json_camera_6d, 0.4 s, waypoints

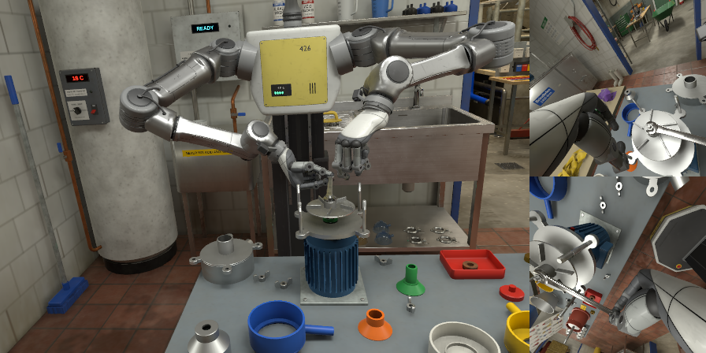R 176 2 1064, 96 5 -29, 7 92 39, 0, tips 18 44 133, 18 55 134, 7 49 68, -12 47 60. L 196 0 867, 7 94 32, 77 -26 58, 11, tips 17 -32 122, 18 -70 124, 7 -47 80, -11 -44 71. Base. Camera 602, -7 -94 -32
{"right": {"position": [0.176, 0.002, 1.064], "rotation": [-0.282, 0.397, -0.873, 0.075, 0.917, 0.392], "gripper": 0.000, "thumb": [0.018, 0.044, 0.133], "index": [0.018, 0.055, 0.134], "middle": [0.007, 0.049, 0.068], "ring": [-0.012, 0.047, 0.060]}, "left": {"position": [0.196, 0.000, 0.867], "rotation": [-0.632, -0.209, 0.746, 0.772, -0.259, 0.581], "gripper": 0.011, "thumb": [0.017, -0.032, 0.122], "index": [0.018, -0.070, 0.124], "middle": [0.007, -0.047, 0.080], "ring": [-0.011, -0.044, 0.071]}, "base": [0.000, 0.000, 0.000]}

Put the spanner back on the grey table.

{"right": {"position": [0.185, 0.002, 1.059], "rotation": [-0.330, 0.395, -0.857, 0.090, 0.917, 0.388], "gripper": 0.000, "thumb": [0.021, 0.076, 0.117], "index": [0.024, 0.028, 0.119], "middle": [0.007, 0.048, 0.068], "ring": [-0.011, 0.046, 0.061]}, "left": {"position": [0.196, 0.000, 0.867], "rotation": [-0.632, -0.210, 0.746, 0.772, -0.259, 0.581], "gripper": 0.011, "thumb": [0.016, -0.032, 0.122], "index": [0.018, -0.071, 0.124], "middle": [0.007, -0.047, 0.080], "ring": [-0.011, -0.044, 0.071]}, "base": [0.000, 0.000, 0.000]}
